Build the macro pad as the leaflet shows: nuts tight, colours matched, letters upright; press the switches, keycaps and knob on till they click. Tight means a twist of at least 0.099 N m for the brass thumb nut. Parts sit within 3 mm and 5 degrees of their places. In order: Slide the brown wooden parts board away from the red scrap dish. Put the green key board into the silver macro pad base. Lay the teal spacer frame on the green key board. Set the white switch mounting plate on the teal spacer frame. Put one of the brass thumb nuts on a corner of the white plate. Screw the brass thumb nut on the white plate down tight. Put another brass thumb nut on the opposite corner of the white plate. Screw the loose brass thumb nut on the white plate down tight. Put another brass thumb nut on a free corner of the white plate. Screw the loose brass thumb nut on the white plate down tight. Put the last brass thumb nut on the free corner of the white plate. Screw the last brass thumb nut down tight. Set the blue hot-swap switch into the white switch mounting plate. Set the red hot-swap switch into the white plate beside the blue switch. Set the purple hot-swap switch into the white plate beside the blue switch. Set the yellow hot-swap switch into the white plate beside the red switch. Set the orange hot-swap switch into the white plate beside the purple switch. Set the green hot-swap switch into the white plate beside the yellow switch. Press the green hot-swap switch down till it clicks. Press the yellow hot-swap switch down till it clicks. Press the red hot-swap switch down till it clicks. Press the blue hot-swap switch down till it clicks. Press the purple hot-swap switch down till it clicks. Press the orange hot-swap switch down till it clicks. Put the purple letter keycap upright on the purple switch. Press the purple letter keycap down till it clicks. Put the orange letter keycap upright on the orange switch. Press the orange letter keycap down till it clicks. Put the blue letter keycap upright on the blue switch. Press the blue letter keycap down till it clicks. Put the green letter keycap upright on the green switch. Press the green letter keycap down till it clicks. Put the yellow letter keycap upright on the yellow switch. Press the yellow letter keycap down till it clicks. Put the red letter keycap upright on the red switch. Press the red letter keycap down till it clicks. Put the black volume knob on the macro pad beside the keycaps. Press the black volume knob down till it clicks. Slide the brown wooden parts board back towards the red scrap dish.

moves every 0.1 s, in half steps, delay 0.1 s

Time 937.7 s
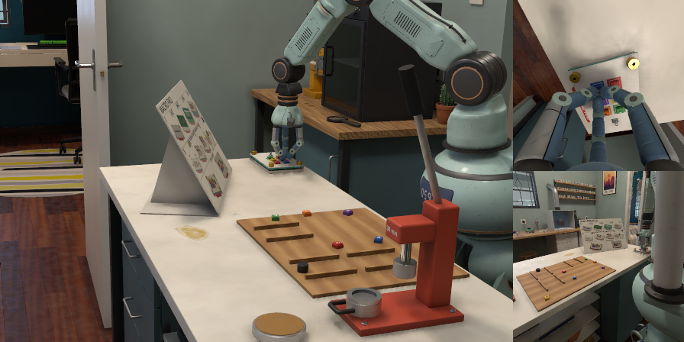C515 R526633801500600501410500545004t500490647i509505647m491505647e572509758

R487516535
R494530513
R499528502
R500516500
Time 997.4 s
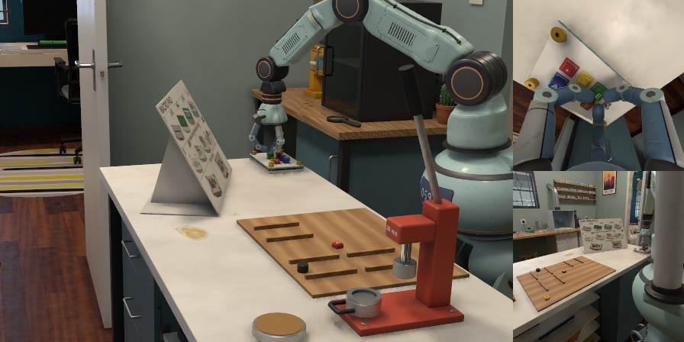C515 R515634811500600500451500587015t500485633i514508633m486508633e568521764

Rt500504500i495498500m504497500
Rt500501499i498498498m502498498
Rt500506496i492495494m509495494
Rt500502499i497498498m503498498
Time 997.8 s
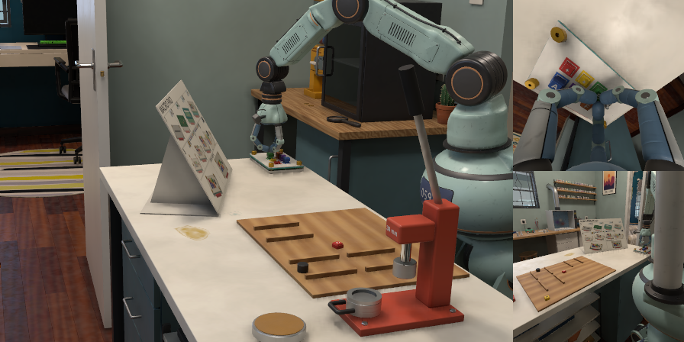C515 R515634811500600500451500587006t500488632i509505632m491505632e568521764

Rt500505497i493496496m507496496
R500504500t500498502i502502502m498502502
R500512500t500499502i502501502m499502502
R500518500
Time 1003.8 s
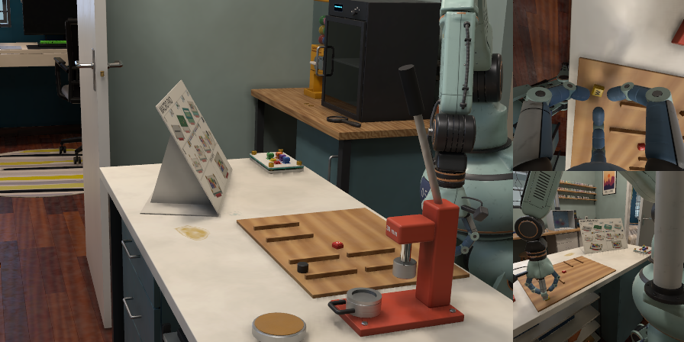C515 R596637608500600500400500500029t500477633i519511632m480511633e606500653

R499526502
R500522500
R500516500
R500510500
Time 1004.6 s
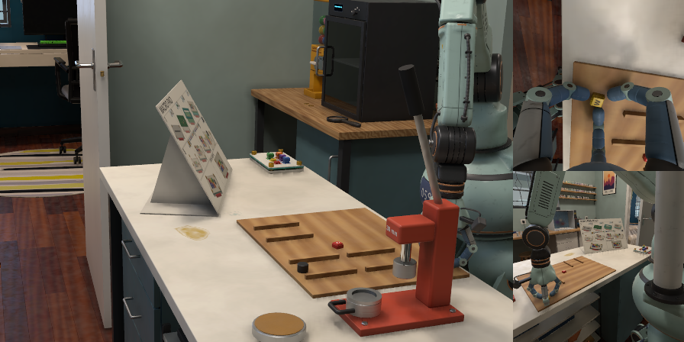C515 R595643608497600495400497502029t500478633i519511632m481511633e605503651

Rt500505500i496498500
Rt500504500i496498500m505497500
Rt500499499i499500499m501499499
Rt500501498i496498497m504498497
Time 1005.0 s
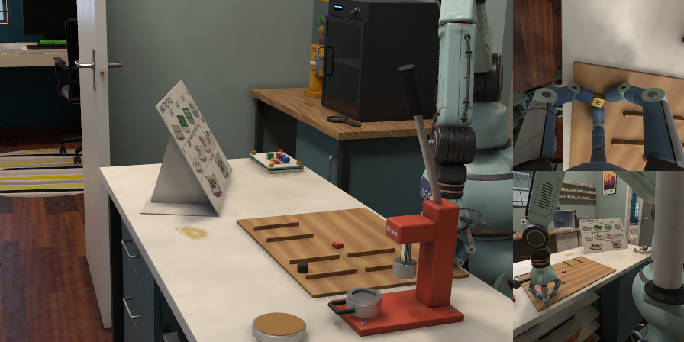C515 R595643608497600495400497502018t500484633i516509633m485509634e605503651

hold
Rt500503499i496498498m504498498
Rt500502499i497498499m503499498
hold
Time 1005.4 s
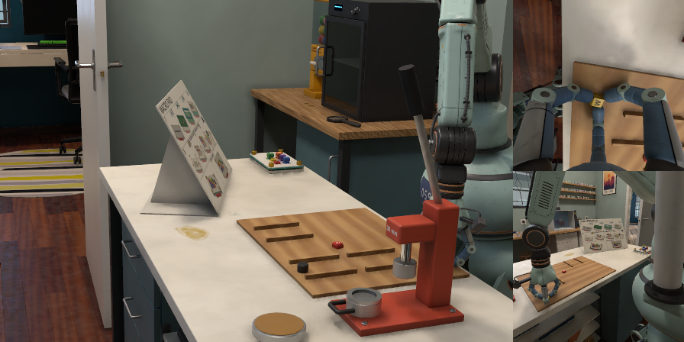C515 R595643608497600495400497502018t500483632i515508632m485508633e605503651

hold
R500494500
R500486500
R501470503500498500500
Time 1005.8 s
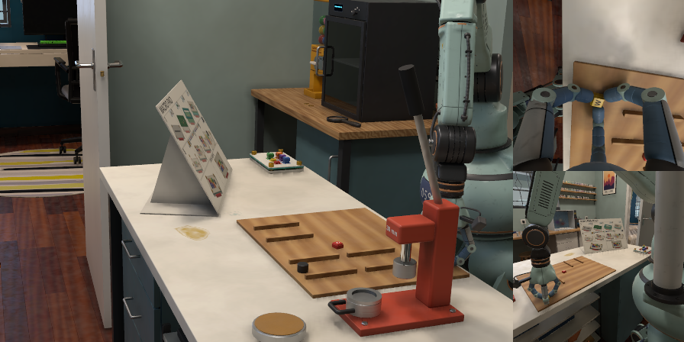C515 R595642608497600495400497502018t500483632i515508632m485508633e605503651

R496454509500496500500
R485450538502488501500
R473460568503478499500
R463476590503468499500m504498498
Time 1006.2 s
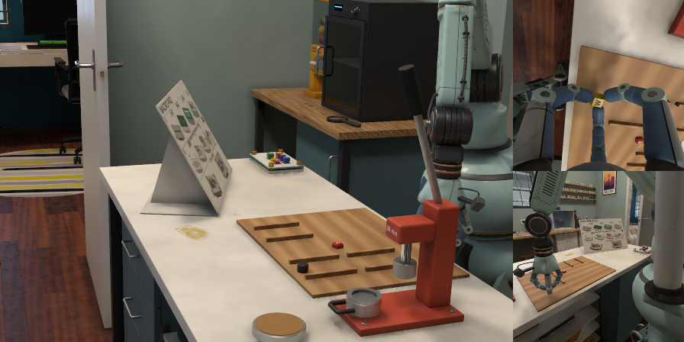C515 R593633614497600496400497495018t500483632i515508632m485508633e606496657

R459492604504462500500i496498498
R456498612504458500500
R455498614504456500500
R456498612506452499500
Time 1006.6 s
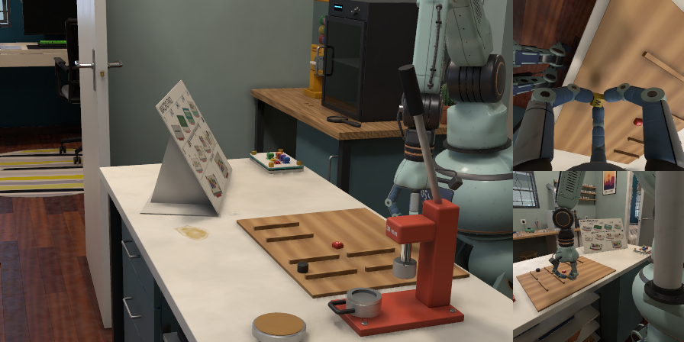C515 R584631636498600497406497467018t500483632i515508632m485508633e600489670

R456498612506448499500
R456500609504446500500
R455500614506442499500
R454498613506440499500
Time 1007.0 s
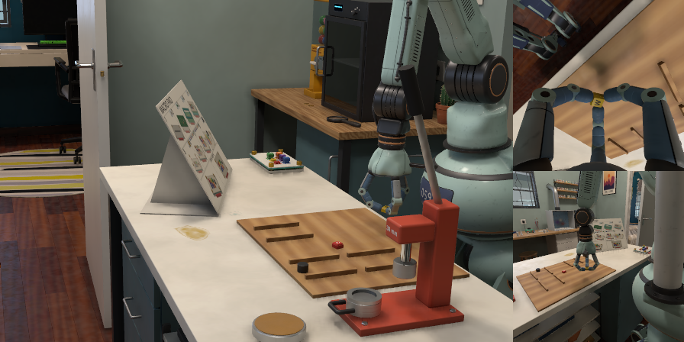C515 R575631661499600499426499433018t500483632i515508632m485508633e594486682

R454498613504438498500
R454498613504436498500
R455498611504438498500
R455498611506436499500
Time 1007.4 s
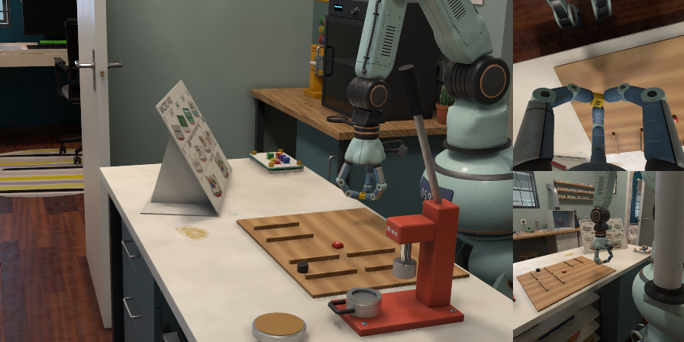C515 R565630685501600501464501407018t500483632i515508632m485508633e589485695

R455498611506436499500
R454498613505434496500
R451500613503434495500
R452500612503436495500
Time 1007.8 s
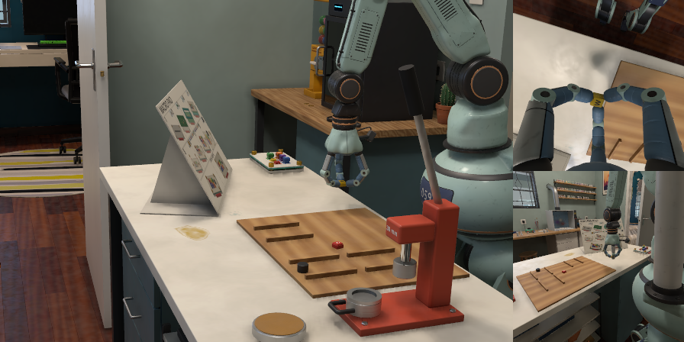C515 R555630710502600503512503401018t500483632i515508632m485508633e584485707

R454500613505434496500
R454498613505434496500
R454498613503438495500
R454500613503440495500
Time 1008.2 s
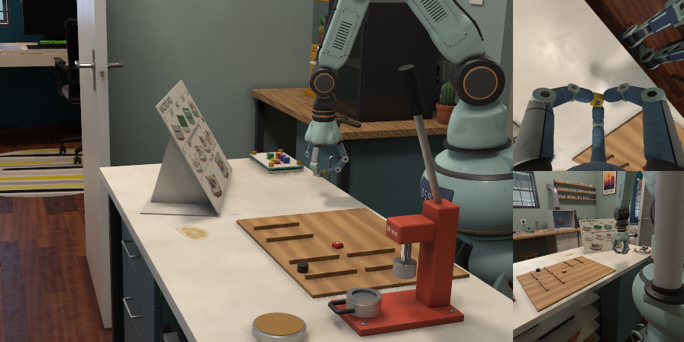C515 R545630734503600506558503418018t500483632i515508632m485508633e580488719

R454500613503440495500
R454500613502442494500
R451500613504446493500
R464502579509462494500
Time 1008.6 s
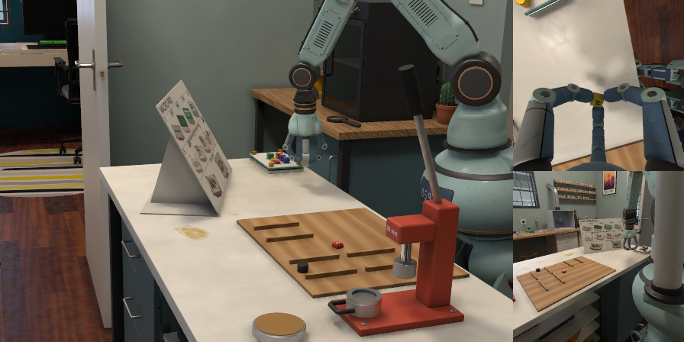C515 R536630759505600508587500450018t500483632i515508632m485508633e575493731

R482500536
hold
R500500500502500501500
hold
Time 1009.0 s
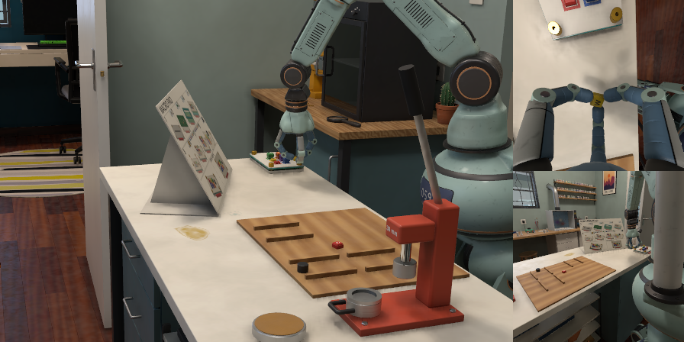C515 R532629766506599512592500461018t500483632i515508632m485508633e573496735

hold
R498494499
R498490499502504501500
R497492508501520503500
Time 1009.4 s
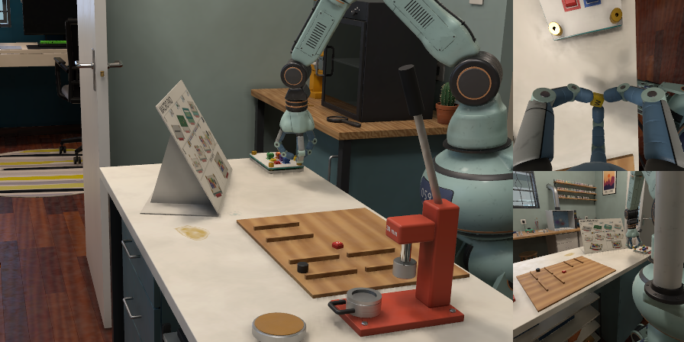C515 R532629766505599513592500461018t500483632i515508632m485508633e573496735

R494498517501542506500
R491502525505568508500
R489502528505586510500
R489500528506600513500
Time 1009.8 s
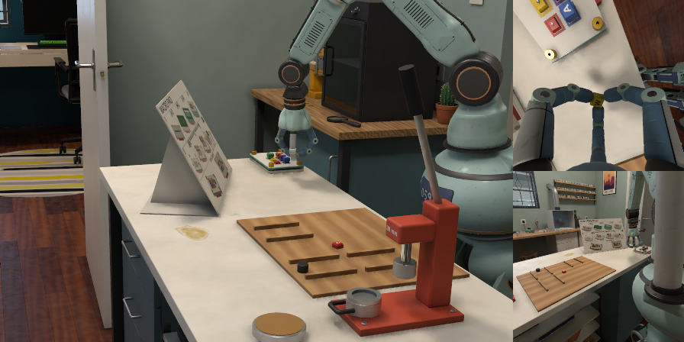C515 R531628770506599513570505429018t500483632i515508632m485508633e573496737

R489500528507606514500
R490502527507610514500
R491502525506610513500
R489502524506608513500
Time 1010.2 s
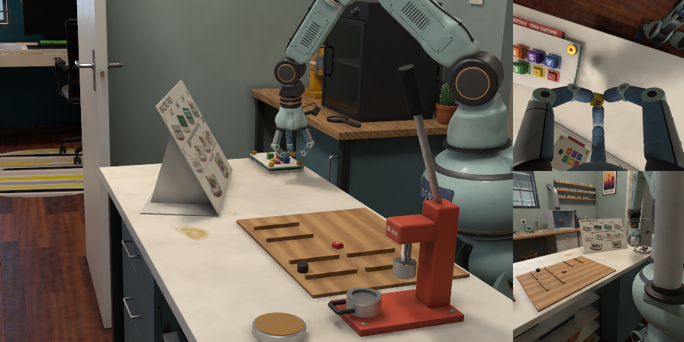C515 R528629776505599512497513401018t500483632i515508632m485508633e572498740

R490502522507608514500
R490502522509610513500
R490500522507612514500
R493500522507612514500t500501500i496497497
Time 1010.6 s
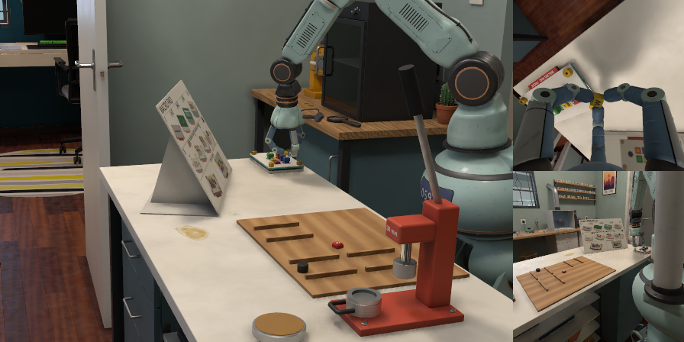C515 R526629781506599513424513436018t500483632i515508632m485508633e571501743

R493500522507610514500
R491502521507610514500
R491502521507610514500
R491500521507610514500
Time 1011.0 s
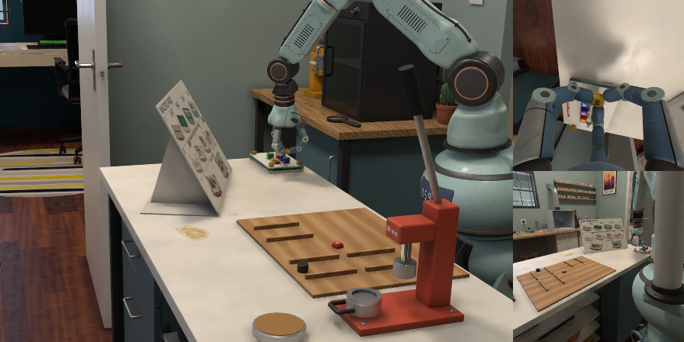C515 R524629786506599513401504513018t500483633i515507632m486508633e570503745

R491500521506610516500
R491502521506608516500
R492502523507610514500
R492500523506610513500
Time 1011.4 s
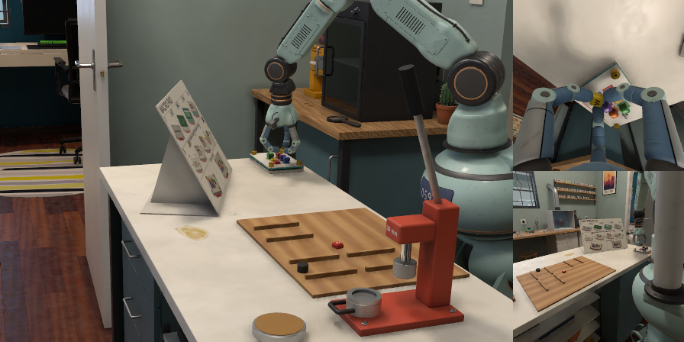C515 R523629791505599513443493582018t500482633i515507632m486508633e570505748

R492502523507612514500
R490502522507610514500
R490502522507608514500
R491502525507610514500
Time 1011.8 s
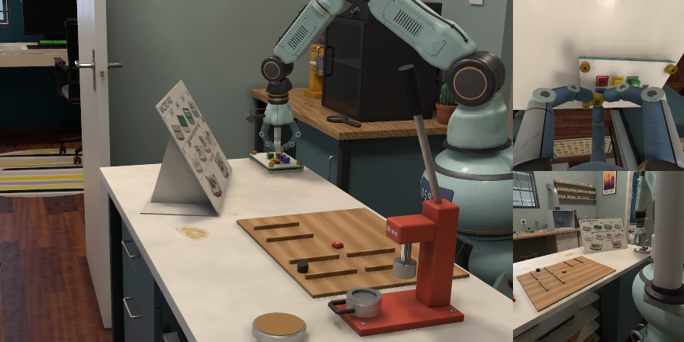C515 R521630796506599512524487596018t500482633i515507632m486508633e569507750

R490504527507606514500
R490506527507600512500t500502499i496499499m503497498
R489508524507592512500
R491512521505578510500
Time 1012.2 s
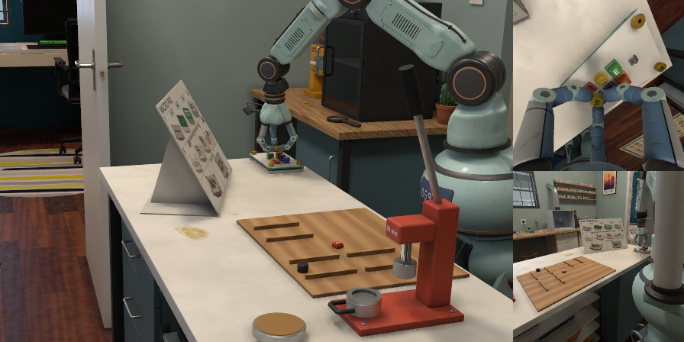C515 R519631801506599512585488551018t500482633i515507632m485507633e568511754

R492512516505560508500
R495516511504540505500
R498518506502524504500
R501512503501512503500i497498498m504499498
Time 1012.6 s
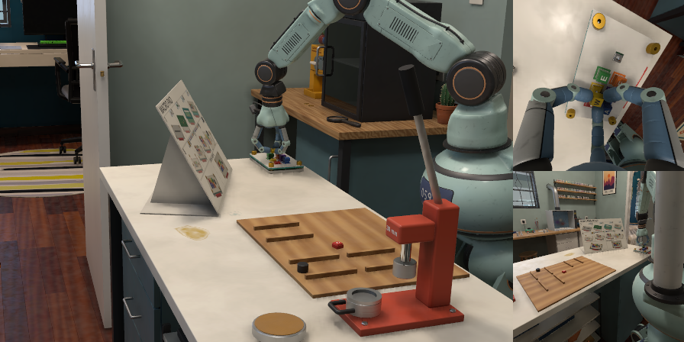C515 R517634805506599513599492513018t500482633i515508632m485507633e566515756

R500504500i498499498m503499498
hold
hold
hold
hold
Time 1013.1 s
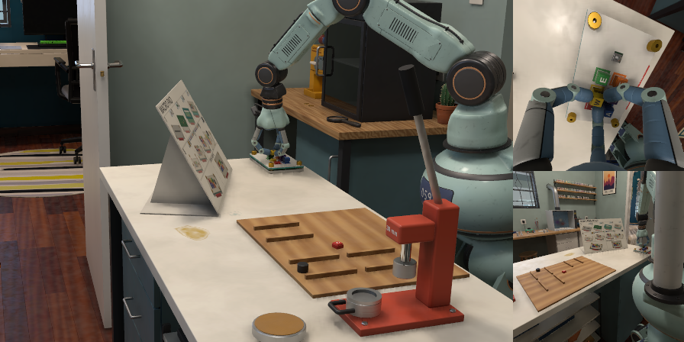C515 R517635805506599513599493510018t500483633i515508632m485507633e566516757

hold
R500506500500496500500
R503510499500494500500
R503510499500496500500
R500508500
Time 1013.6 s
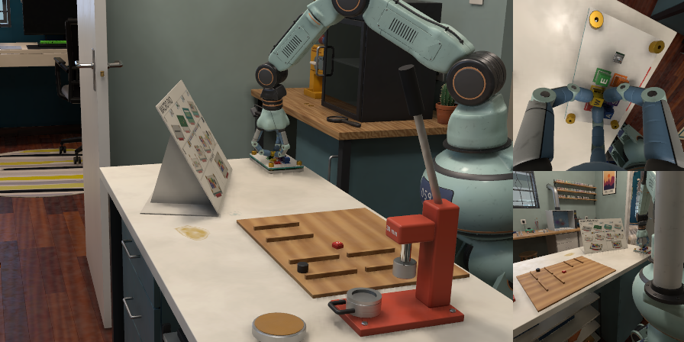C515 R517636805505599513599493512018t500483633i515508632m485507633e566516757

R500506500
R500506500
hold
R500504500t500501499i498499499m502499499
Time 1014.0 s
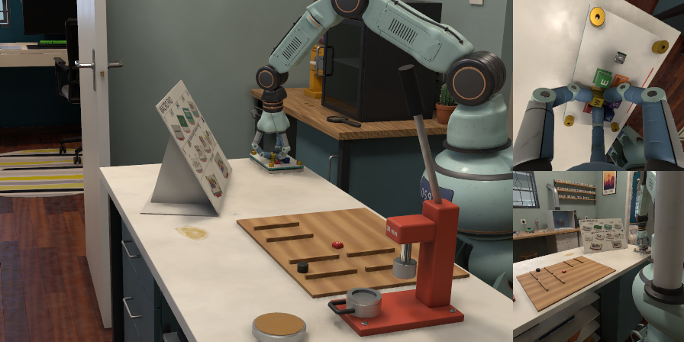C515 R518638805505599513599493513018t500483633i515508632m485508633e565517757

Rt500501500i499500500m501500500
Rt500499500i501501500m499501500
Rt500497500i503502500m497502500
hold
